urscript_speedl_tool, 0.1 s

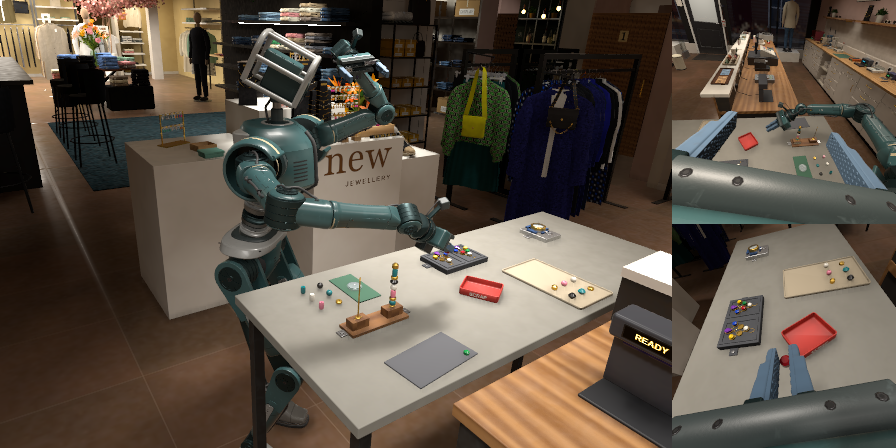R 318 540 1223, 64 57 52, 64 0 -77, 13. L 102 132 1568, 38 29 -88, -92 13 -36, 110. Base. Camera 697, 1 37 93, 100 -3 0

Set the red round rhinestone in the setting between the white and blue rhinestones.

speedl(in_tool([0.042, -0.132, 0.189, 0.23, 0.07, -0.09]), a=5) # right
rq_move(231) # right
speedl(in_tool([0.000, 0.000, 0.000, 0.00, 0.00, 0.00]), a=5) # left
rq_move(0) # left
set_base([0.000, 0.000, 0.00])
